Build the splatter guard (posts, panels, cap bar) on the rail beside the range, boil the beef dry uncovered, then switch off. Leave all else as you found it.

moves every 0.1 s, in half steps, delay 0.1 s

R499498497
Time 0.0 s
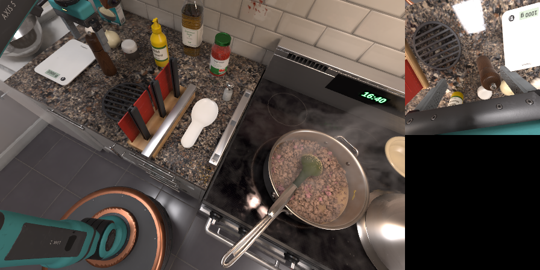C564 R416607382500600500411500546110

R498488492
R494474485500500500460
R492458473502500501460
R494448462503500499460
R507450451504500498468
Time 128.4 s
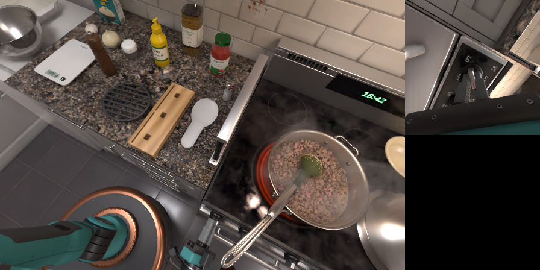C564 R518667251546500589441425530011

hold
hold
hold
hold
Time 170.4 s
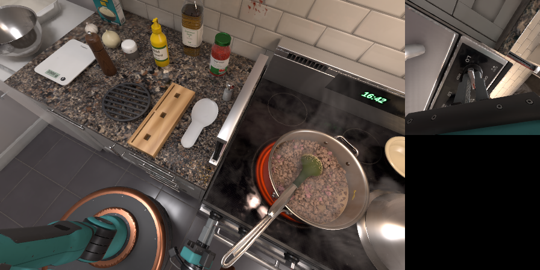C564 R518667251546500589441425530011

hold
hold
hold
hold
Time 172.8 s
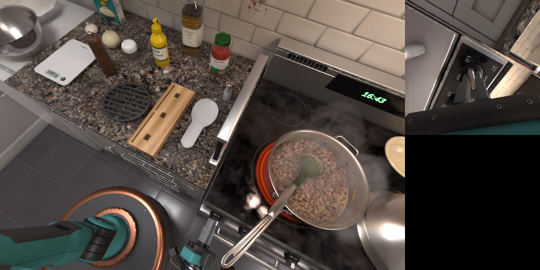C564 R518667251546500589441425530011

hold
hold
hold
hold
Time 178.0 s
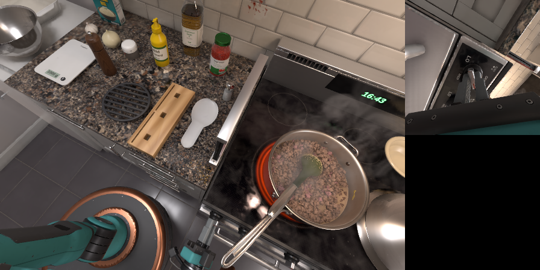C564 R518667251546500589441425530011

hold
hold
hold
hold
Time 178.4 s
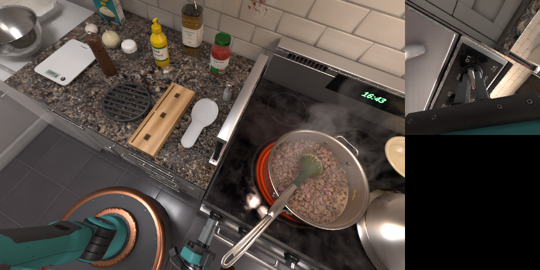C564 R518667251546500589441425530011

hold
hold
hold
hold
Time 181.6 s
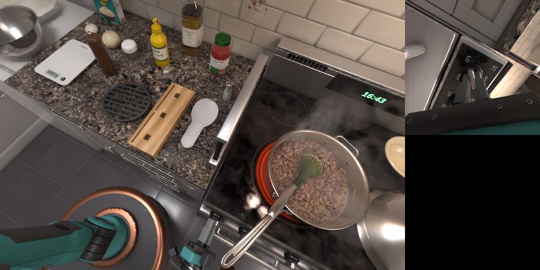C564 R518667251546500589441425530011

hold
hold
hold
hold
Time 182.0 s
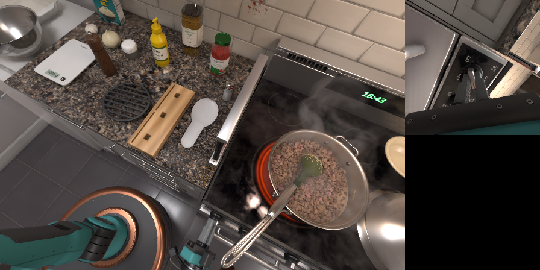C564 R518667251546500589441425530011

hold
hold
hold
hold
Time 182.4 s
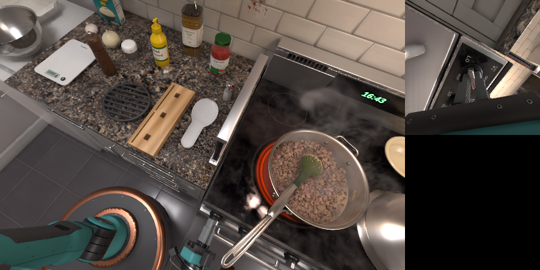C564 R518667251546500589441425530011

hold
hold
hold
hold
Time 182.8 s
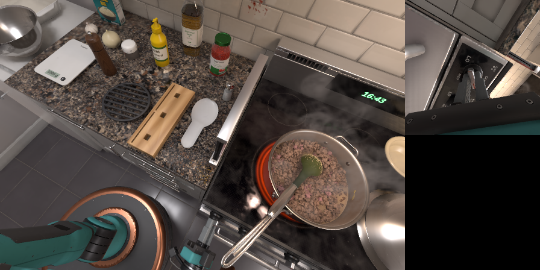C564 R518667251546500589441425530011

hold
hold
hold
hold
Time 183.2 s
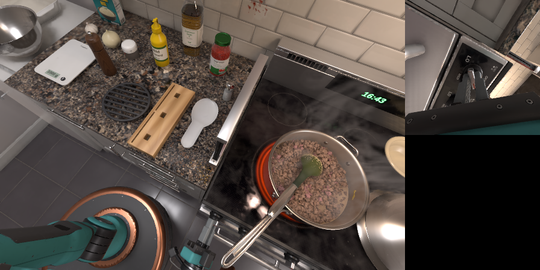C564 R518667251546500589441425530011

hold
hold
hold
hold
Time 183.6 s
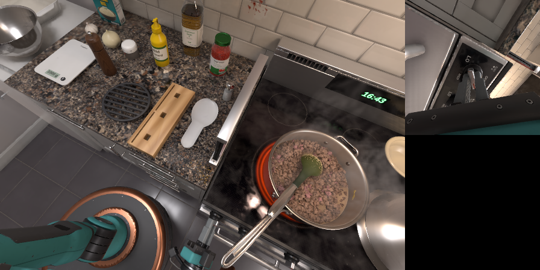C564 R518667251546500589441425530011

hold
hold
hold
hold
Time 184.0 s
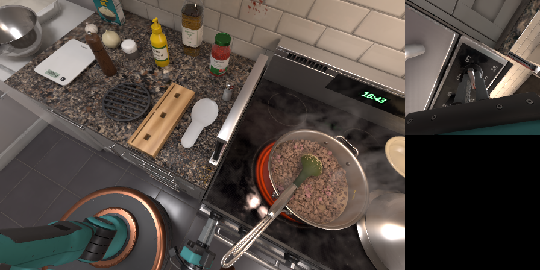C564 R518667251546500589441425530011

hold
hold
hold
hold
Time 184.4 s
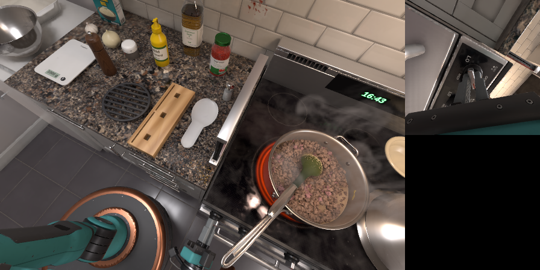C564 R518667251546500589441425530011

hold
hold
hold
hold
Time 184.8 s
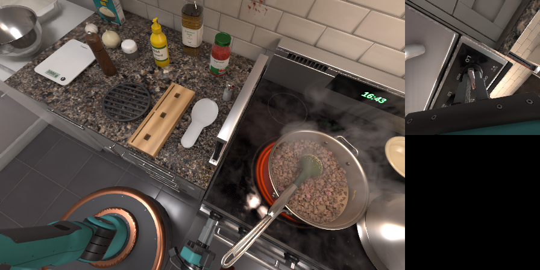C564 R518667251546500589441425530011

hold
hold
hold
hold
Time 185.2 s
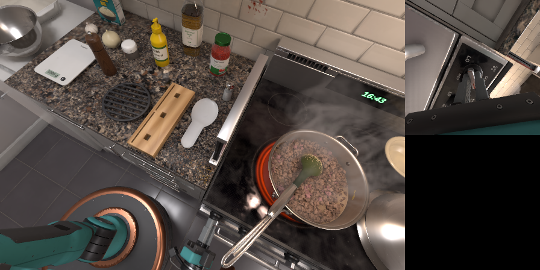C564 R518667251546500589441425530011

hold
hold
hold
hold
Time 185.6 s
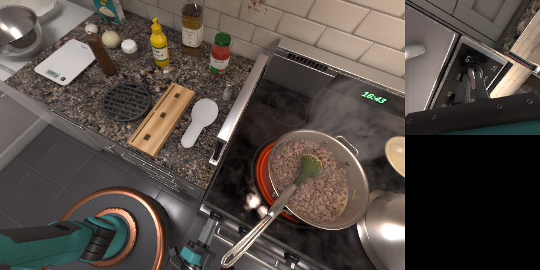C564 R518667251546500589441425530011

hold
hold
hold
hold
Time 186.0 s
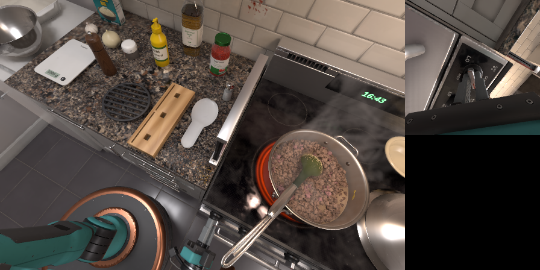C564 R518667251546500589441425530011

hold
hold
hold
hold
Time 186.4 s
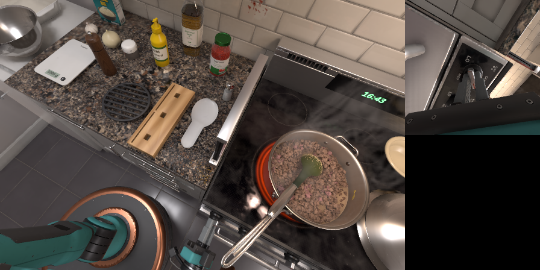C564 R518667251546500589441425530011

hold
hold
hold
hold
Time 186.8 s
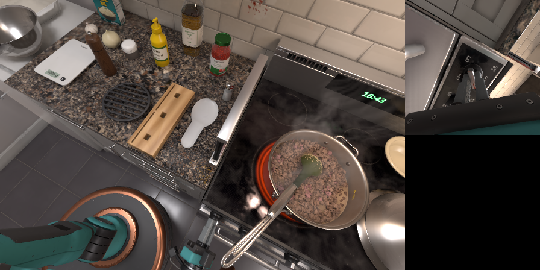C564 R518667251546500589441425530011

hold
hold
hold
hold
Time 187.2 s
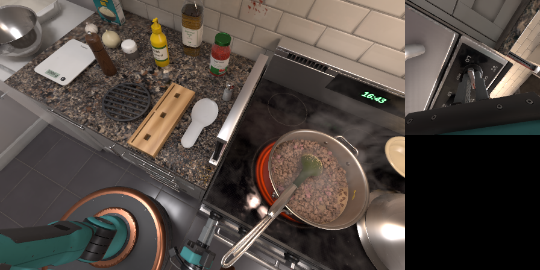C564 R518667251546500589441425530011

hold
hold
hold
hold
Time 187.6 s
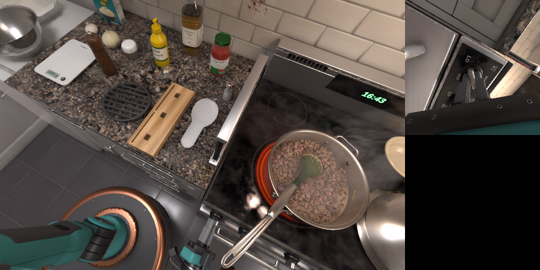C564 R518667251546500589441425530011

hold
hold
hold
hold
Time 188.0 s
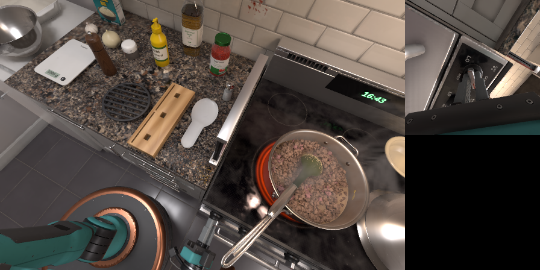C564 R518667251546500589441425530011

hold
hold
hold
hold
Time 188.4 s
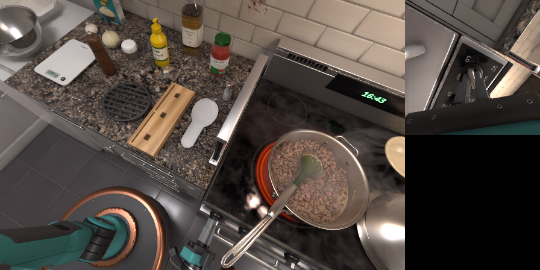C564 R518667251546500589441425530011

hold
hold
hold
hold
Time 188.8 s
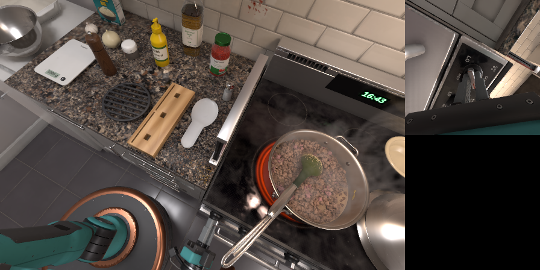C564 R518667251546500589441425530011

hold
hold
hold
hold
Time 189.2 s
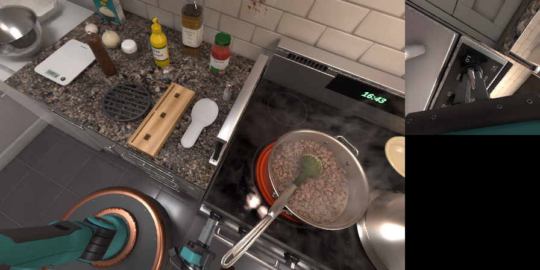C564 R518667251546500589441425530011

hold
hold
hold
hold
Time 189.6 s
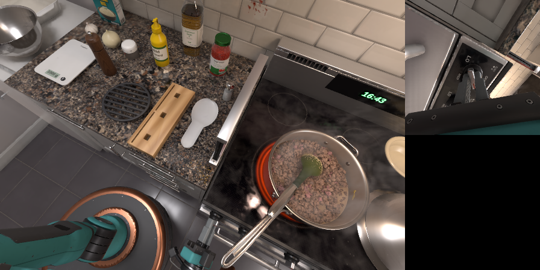C564 R518667251546500589441425530011

hold
hold
hold
hold
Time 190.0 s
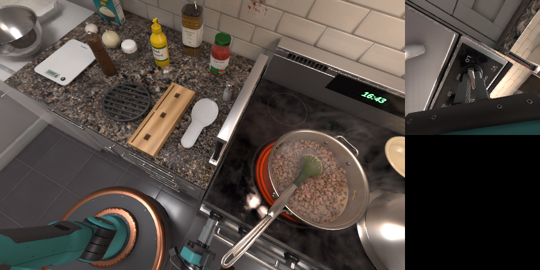C564 R518667251546500589441425530011

hold
hold
hold
hold
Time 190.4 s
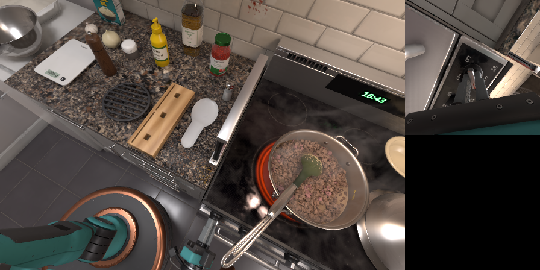C564 R518667251546500589441425530011

hold
hold
hold
hold
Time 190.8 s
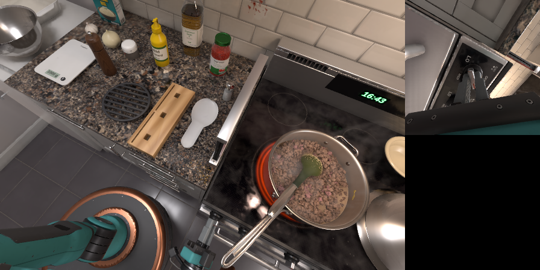C564 R518667251546500589441425530011

hold
hold
hold
hold
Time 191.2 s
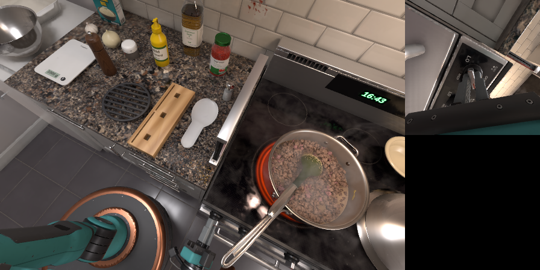C564 R518667251546500589441425530011

hold
hold
hold
hold
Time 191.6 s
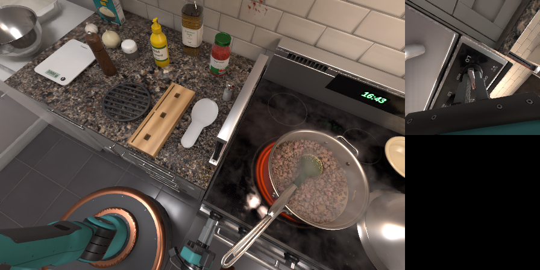C564 R518667251546500589441425530011

hold
hold
hold
hold
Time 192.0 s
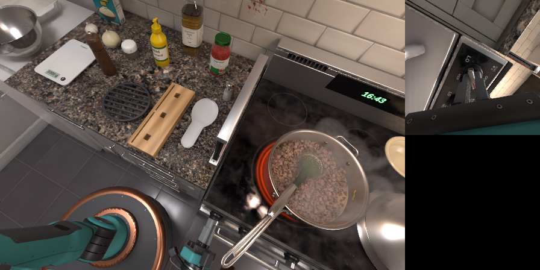C564 R518667251546500589441425530011

hold
hold
hold
hold
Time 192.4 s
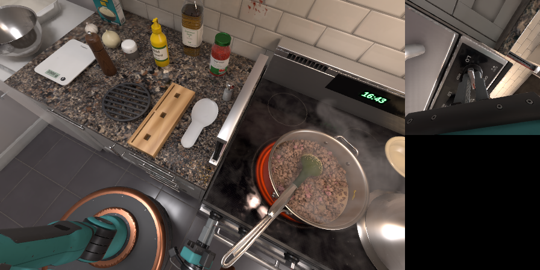C564 R518667251546500589441425530011

hold
hold
hold
hold
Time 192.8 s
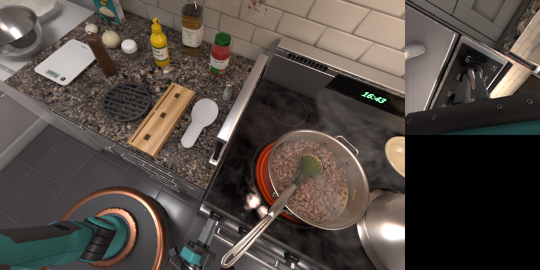C564 R518667251546500589441425530011

hold
hold
hold
hold
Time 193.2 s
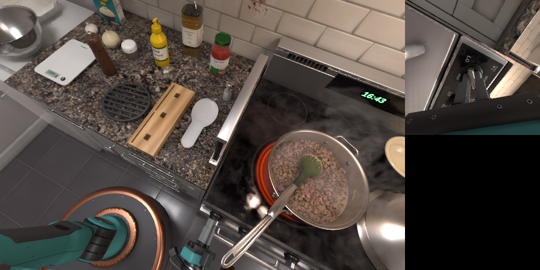C564 R518667251546500589441425530011

hold
hold
hold
hold
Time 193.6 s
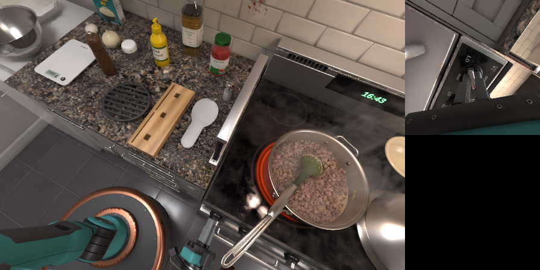C564 R518667251546500589441425530011

hold
hold
hold
hold
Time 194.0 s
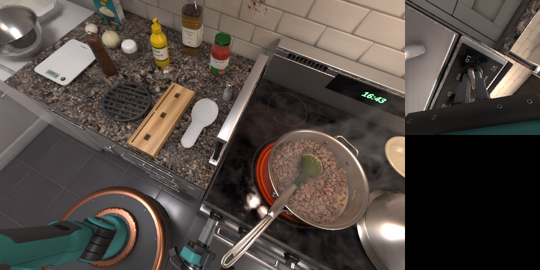C564 R518667251546500589441425530011

hold
hold
hold
hold
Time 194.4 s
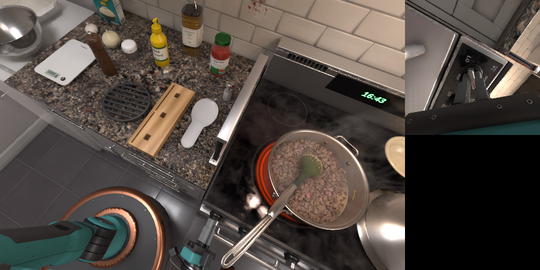C564 R518667251546500589441425530011

hold
hold
hold
hold
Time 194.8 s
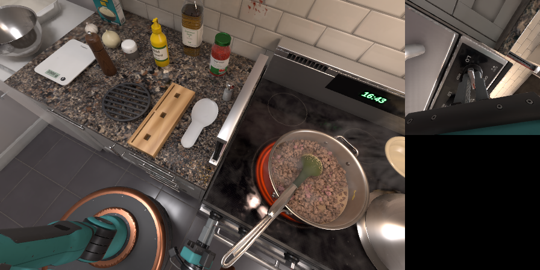C564 R518667251546500589441425530011

hold
hold
hold
hold
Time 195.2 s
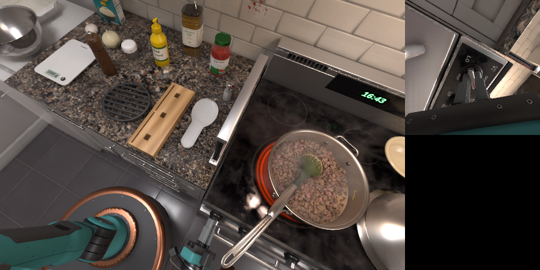C564 R518667251546500589441425530011

hold
hold
hold
hold
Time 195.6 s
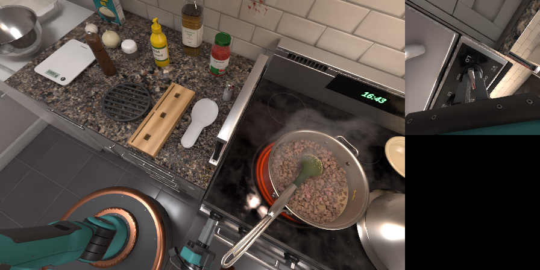C564 R518667251546500589441425530011

hold
hold
hold
hold
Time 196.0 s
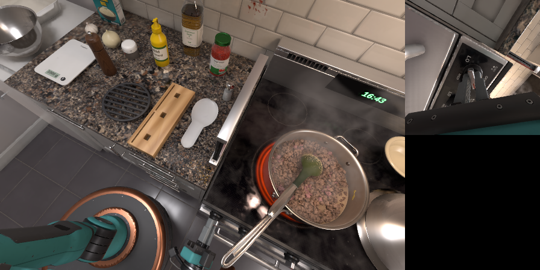C564 R518667251546500589441425530011

hold
hold
hold
hold
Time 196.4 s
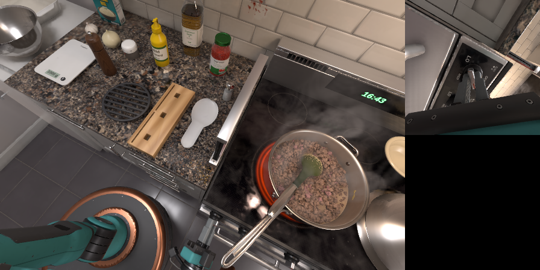C564 R518667251546500589441425530011

hold
hold
hold
hold
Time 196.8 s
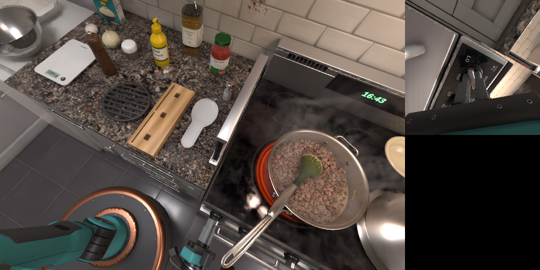C564 R518667251546500589441425530011

hold
hold
hold
hold
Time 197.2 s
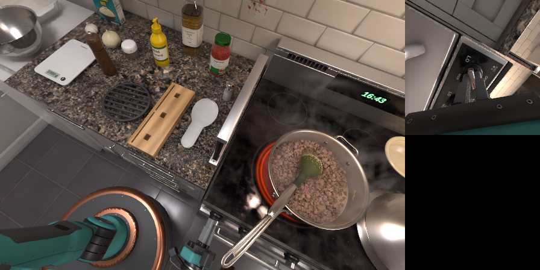C564 R518667251546500589441425530011

hold
hold
hold
hold
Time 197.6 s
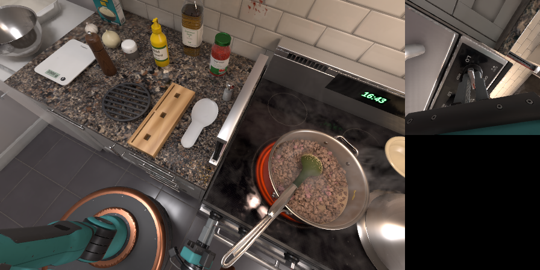C564 R518667251546500589441425530011

hold
hold
hold
hold
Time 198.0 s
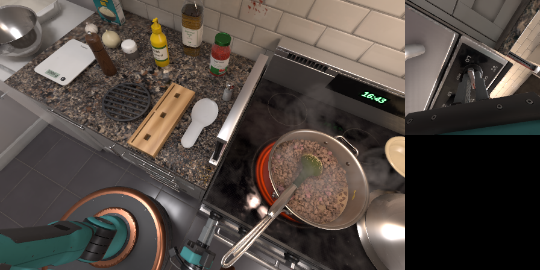C564 R518667251546500589441425530011

hold
hold
hold
hold
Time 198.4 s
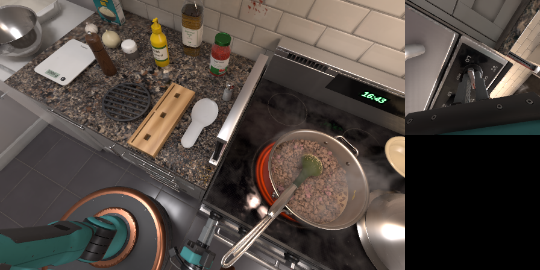C564 R518667251546500589441425530011

hold
hold
hold
hold
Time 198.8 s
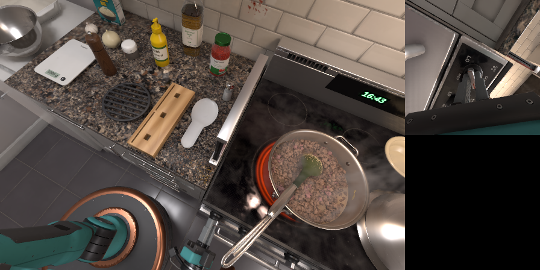C564 R518667251546500589441425530011

hold
hold
hold
hold
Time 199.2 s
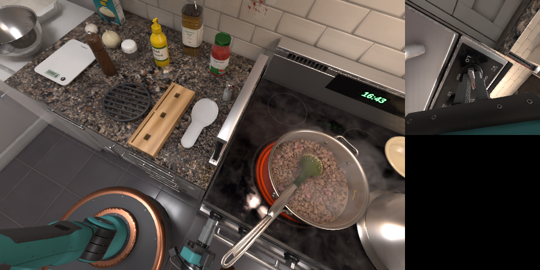C564 R518667251546500589441425530011

hold
hold
hold
hold
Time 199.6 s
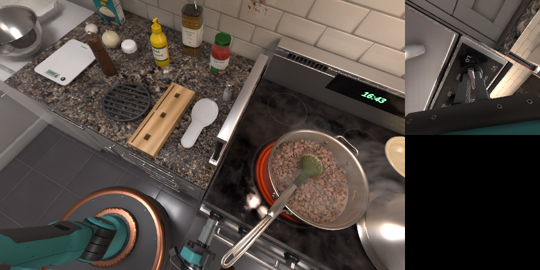C564 R518667251546500589441425530011

hold
hold
hold
hold
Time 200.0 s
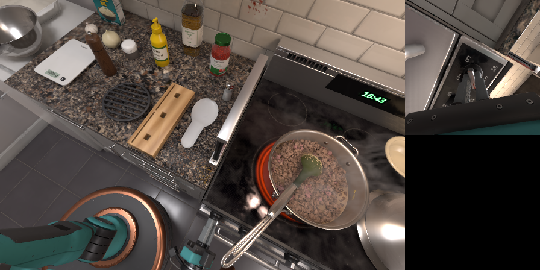C564 R518667251546500589441425530011

hold
hold
hold
hold
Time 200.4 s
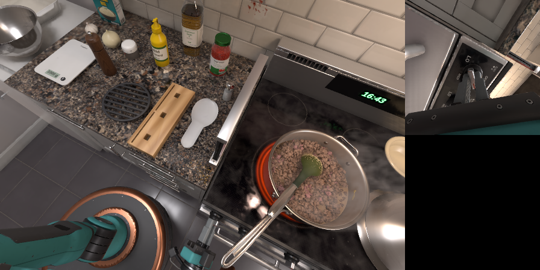C564 R518667251546500589441425530011

hold
hold
hold
hold
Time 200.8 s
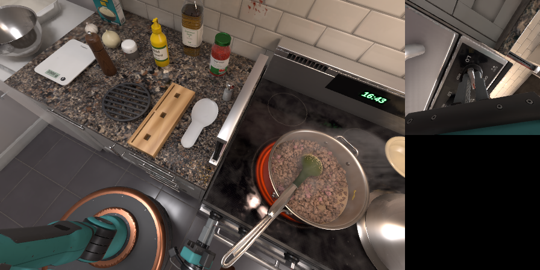C564 R518667251546500589441425530011

hold
hold
hold
hold
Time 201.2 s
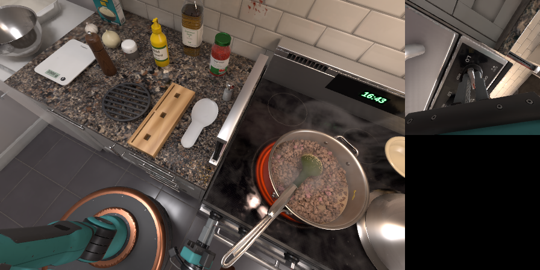C564 R518667251546500589441425530011

hold
hold
hold
hold
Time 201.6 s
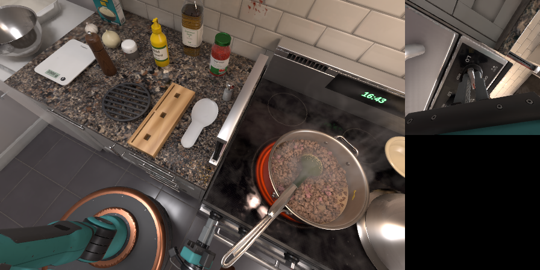C564 R518667251546500589441425530011

hold
hold
hold
hold
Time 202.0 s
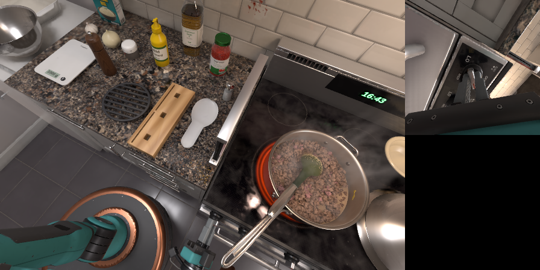C564 R518667251546500589441425530011

hold
hold
hold
hold
